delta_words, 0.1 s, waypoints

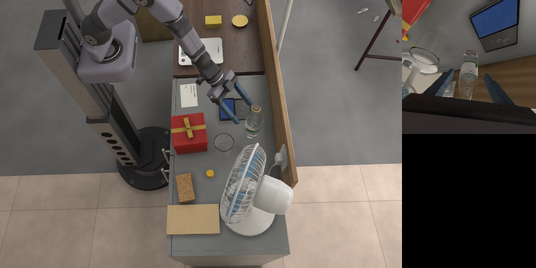R 107 1031 607, 57 73 -38, 55 0 83, 90. Camera 1162, -5 89 44, 100 6 0

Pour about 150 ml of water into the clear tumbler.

R right 14 down 15 near 7 tipaway 0
